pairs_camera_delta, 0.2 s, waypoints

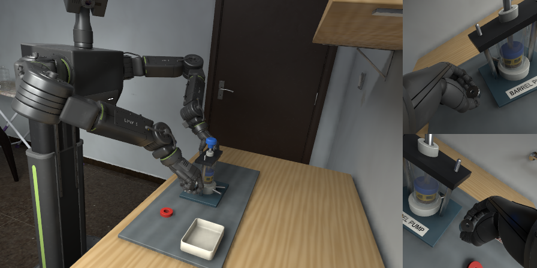R -36 169 839, -3 85 53, 95 19 -24, 20, tips 12 24 104, 20 56 105, 5 56 105, -9 35 47, -18 35 42. L 23 104 1047, -16 98 10, -95 -18 24, 20, tips 13 -23 104, 19 -56 105, 5 -55 105, -8 -35 47, -18 -34 43. Base. Camera 503, 10 -94 -32

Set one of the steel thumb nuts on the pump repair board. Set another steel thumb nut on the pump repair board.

R: position x=-6 y=+35 z=+13 rotation rx=-0.6 ry=+3.6 rz=+0.6 grip=-14 thumb thumb_x=+1 thumb_y=+14 thumb_z=-4 index index_x=-1 index_y=-8 index_z=-2 middle middle_x=+0 middle_y=-6 middle_z=-2 ring ring_x=+0 ring_y=+0 ring_z=+0 little little_x=+0 little_y=+0 little_z=+0 | L: position x=-9 y=+36 z=+13 rotation rx=-0.4 ry=+3.3 rz=+1.2 grip=-15 thumb thumb_x=+1 thumb_y=-14 thumb_z=-4 index index_x=-1 index_y=+7 index_z=-2 middle middle_x=+0 middle_y=+8 middle_z=-3 ring ring_x=+0 ring_y=+0 ring_z=+0 little little_x=+0 little_y=+0 little_z=+0 | base forward=+0 left=+0 turn_left=+0.0
